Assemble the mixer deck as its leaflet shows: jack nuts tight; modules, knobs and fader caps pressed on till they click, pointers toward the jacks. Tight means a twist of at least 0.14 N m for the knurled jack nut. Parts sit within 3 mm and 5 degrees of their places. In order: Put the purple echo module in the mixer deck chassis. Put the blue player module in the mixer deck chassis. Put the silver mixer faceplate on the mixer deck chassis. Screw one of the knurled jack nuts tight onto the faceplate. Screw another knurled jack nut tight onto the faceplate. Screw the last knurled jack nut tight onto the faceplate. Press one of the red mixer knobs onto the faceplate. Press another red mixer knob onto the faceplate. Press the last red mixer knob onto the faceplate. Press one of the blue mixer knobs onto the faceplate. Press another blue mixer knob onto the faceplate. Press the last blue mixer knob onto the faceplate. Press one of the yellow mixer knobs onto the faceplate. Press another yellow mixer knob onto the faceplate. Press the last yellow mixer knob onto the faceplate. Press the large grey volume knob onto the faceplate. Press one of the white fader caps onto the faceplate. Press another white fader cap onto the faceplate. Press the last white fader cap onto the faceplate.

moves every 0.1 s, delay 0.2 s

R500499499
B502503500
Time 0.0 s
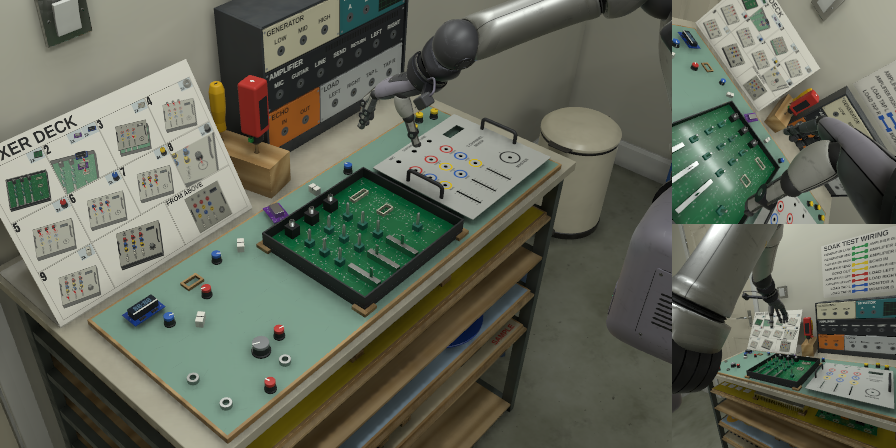C540 R514685525500600500418500557081t513490603i518589604m503590605r489590602e606619514

B509510501
B518520503
B527531504
B534539505
B539545505
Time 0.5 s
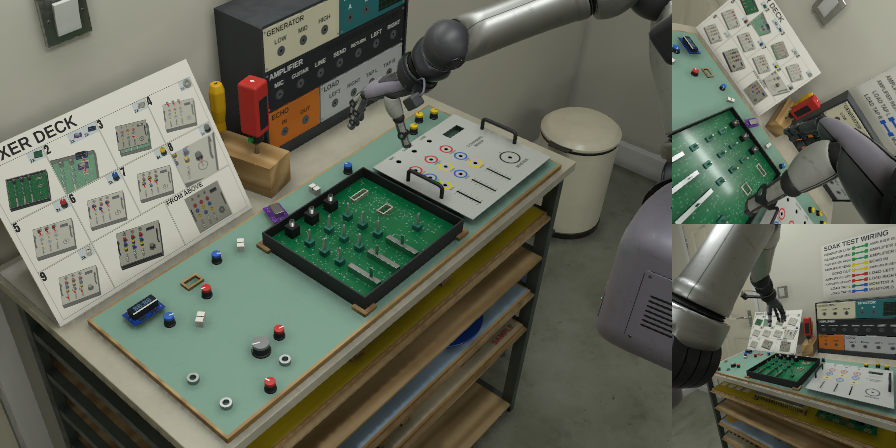C540 R510684524499600500418499557081t513490603i518589604m503590605r489590602e600619513

B542548506
B542549506
B541547506
B537543505
B532537504
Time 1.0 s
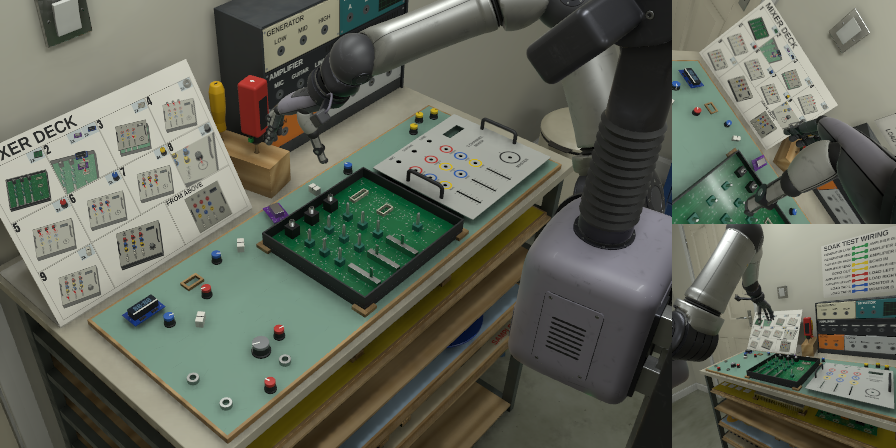C540 R474685513500600500417500555081t513490603i518589604m503590605r489590602e569619505

B525529503
B517519502
B508509501
hold
hold
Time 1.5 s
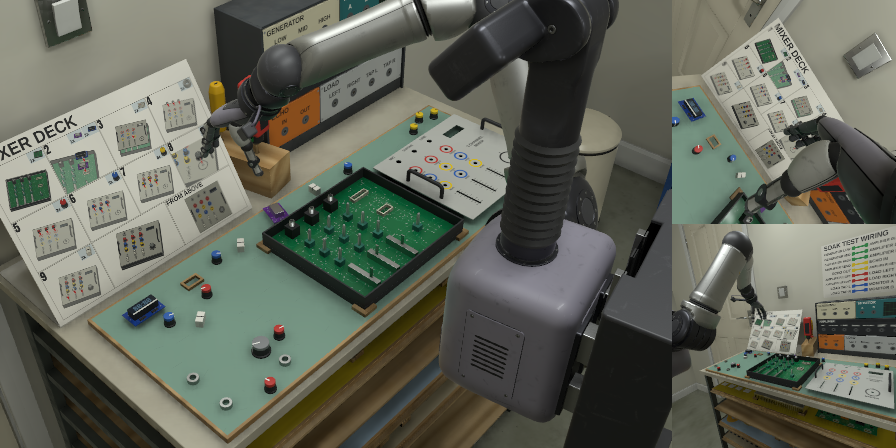C540 R452685506500600500416500554081t513490603i518589604m503590605r489590602e546619499

hold
hold
hold
hold
hold
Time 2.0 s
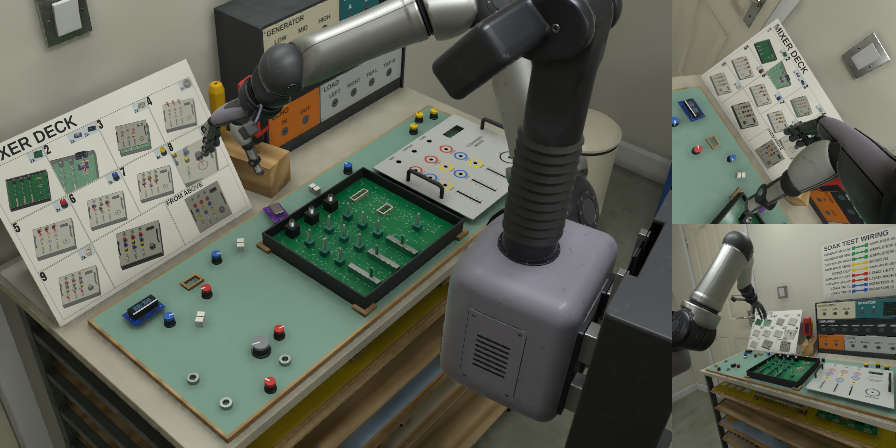C540 R453685506500600500416500554081t513490603i518589604m503590605r489590602e545619498

R503499507500496500500t500503501i500497501m500497500r500497500
R505499517500491500500t500511501i500489501m500488500r500488500
R510499534500481500500t500512501i500488501m500488500r500488500
R515500550500473500500t500512500i500489500m500488500r500489500
R519503563500467500500t500510500i500490500m500488500r500488500
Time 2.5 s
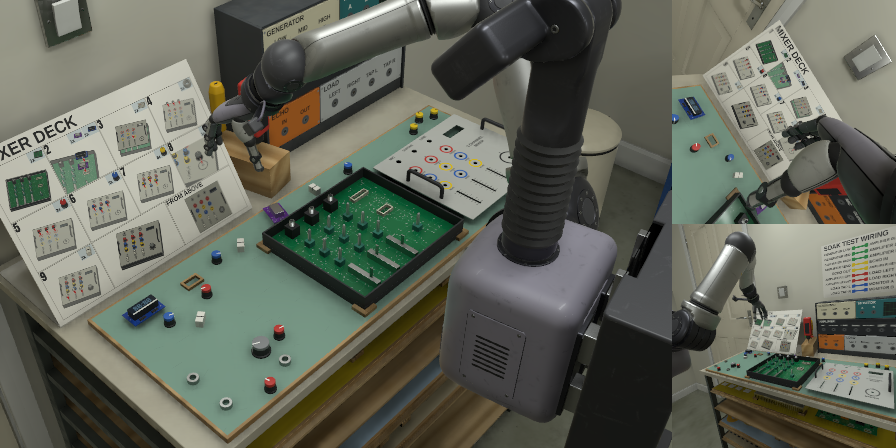C540 R454685509500600500413500549072t513497605i518581606m503582605r490582602e547620500

R521510568500463500500t500511500i500489500m500488500r500488500
R520526564500461500500t500506500i500498500m500499500r500495500
R518542555501460501500t501520497i500491499m500496499r500496500
R513558542501460501500t500503500i500497500m500497500
R510567530501460501500t501513498i500490499m500492499
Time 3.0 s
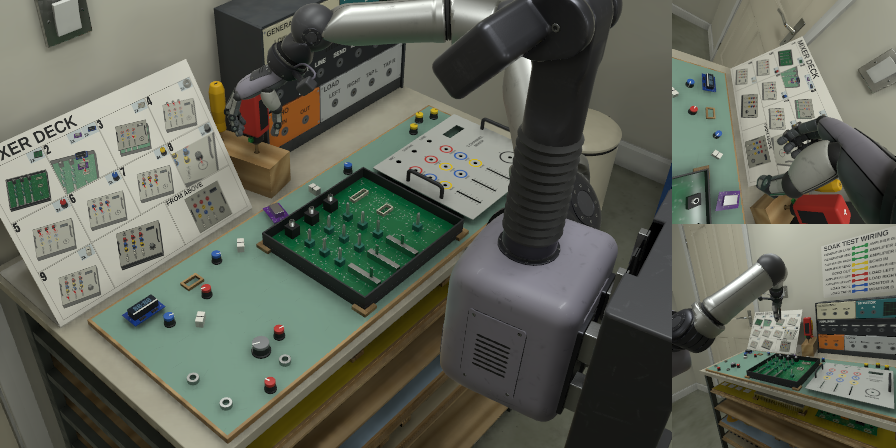C540 R461689534501600499400501504044t513512605i518568606m503569605r490567602e557639519

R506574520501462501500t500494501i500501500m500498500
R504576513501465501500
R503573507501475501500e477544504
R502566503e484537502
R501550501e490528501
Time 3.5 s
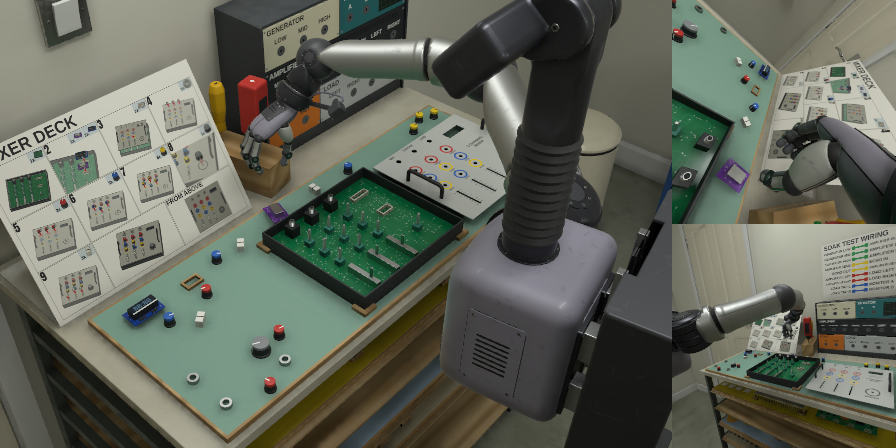C540 R465717545500600500412500453035t513516605i518564605m503564605r490565602e551660527

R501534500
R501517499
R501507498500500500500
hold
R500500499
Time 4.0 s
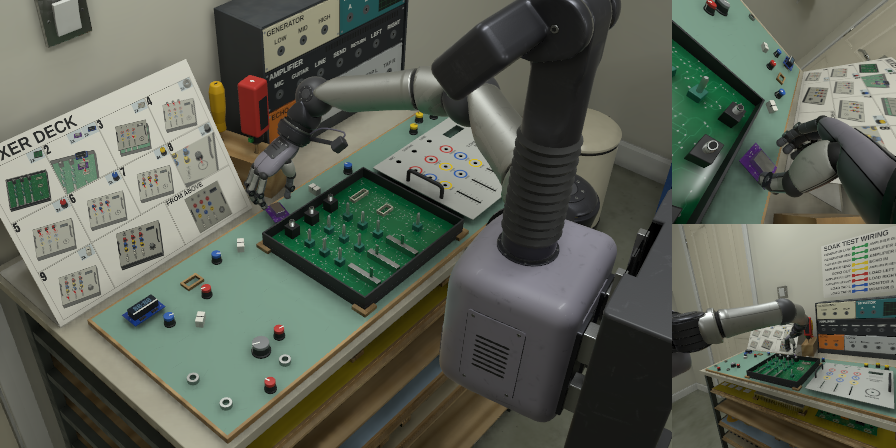C540 R465735546500600500416500446037t513514605i518564605m503564605r490565602e546671527

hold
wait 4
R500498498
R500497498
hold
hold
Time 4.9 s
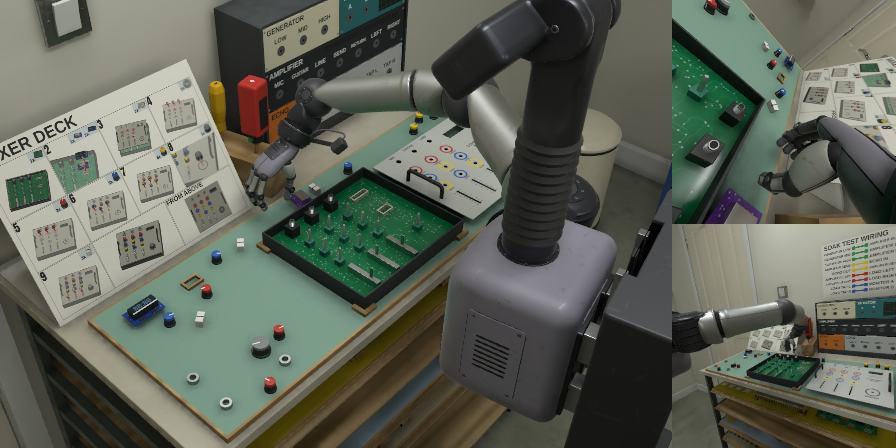C540 R465735546500600500416500446037t513514605i518564605m503564605r490565602e546671527

hold
R506497504500499500500
R513495510500497500500
R525495520500494500500
R532497526500491500500
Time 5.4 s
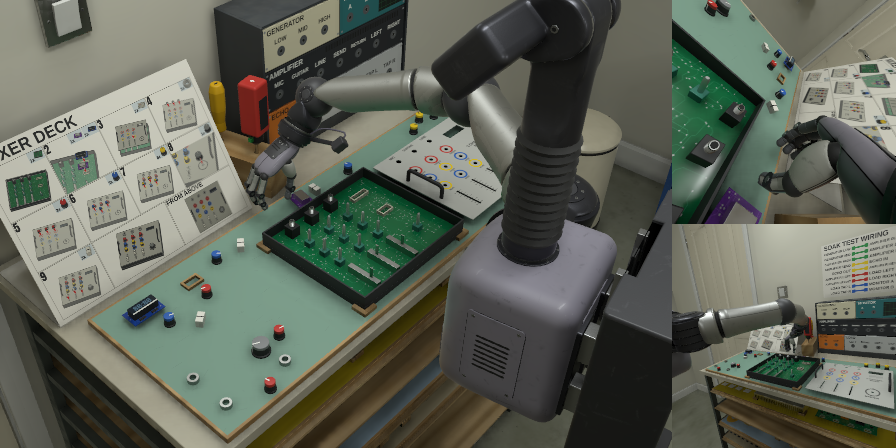C540 R466734546500600500416500446037t513514605i518565605m503564605r490565602e546671527

R530501523500492500500
R521503517500494500500
R511503508
hold
hold
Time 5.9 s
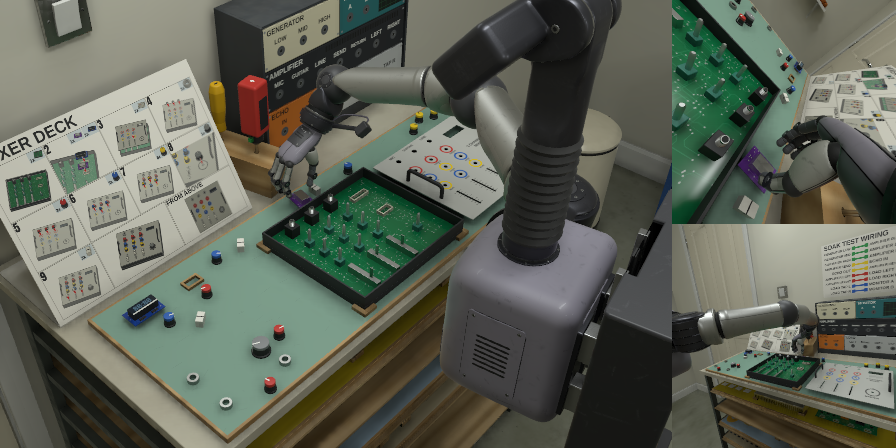C540 R476734555500600500421499438037t513514605i518565605m503564605r490565602e549672528

hold
R501506499t500505500i500496500m500496500r500495500
R501513499501499500500i500495500
R500514499t500505500i500495500m500496500r500495500
R500511499t500505500i500495500m500496500r500495500
Rt500505500i500495500m500496500r500494500
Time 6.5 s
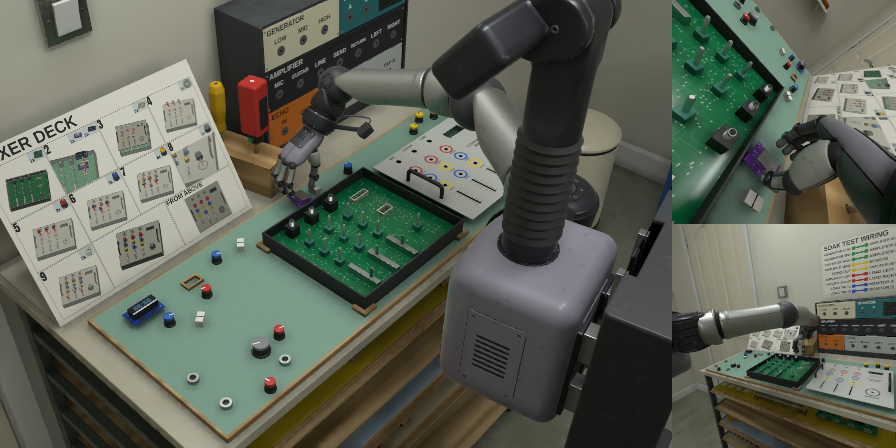C540 R477736556500600500422500438033t513516605i518562605m503562605r490563602e548674528

Rt500505500i500495500m500496500r500494500
Rt500505500i500495500m500496500r500494500
Rt499505500i500495500m500496500r500494500
Rt499505500i500495500m500496500r500494500
Rt500500499i500500499m500496500r500494500
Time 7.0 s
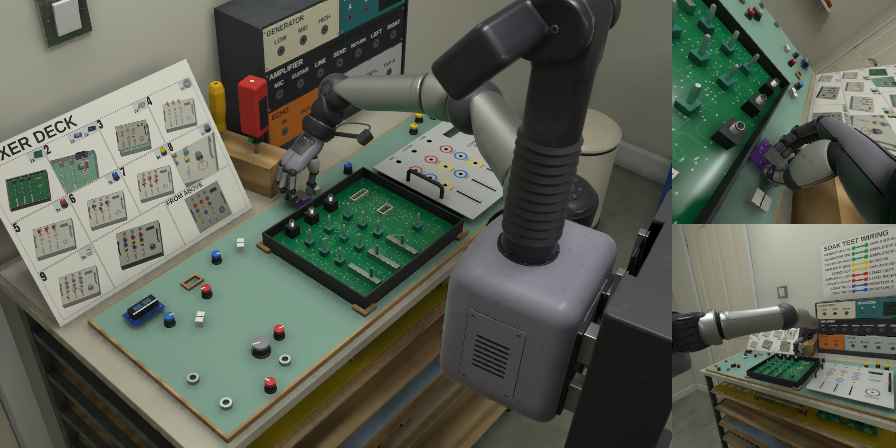C540 R477739556500600500422500437018t513524605i518554605m503555605r490553602e548675528

Rt500503499i500497499m500501500r500497500
Rt501510497i500494498m500499499
Rt501517495i500491498m500498499
Rt502520493i499489496m500495498
R500494499
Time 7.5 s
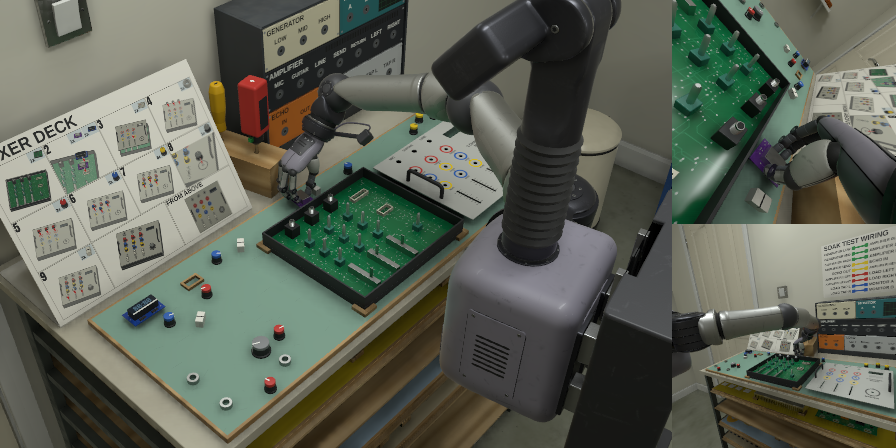C540 R477739556500600500422500437015t513525605i518552605m503553605r490546603e548675528

R501484498t502517494i499488496m500494498
R506471498500507499500
R515459496500519499500
R528459493501533499500
R541467488501544500500e588483499
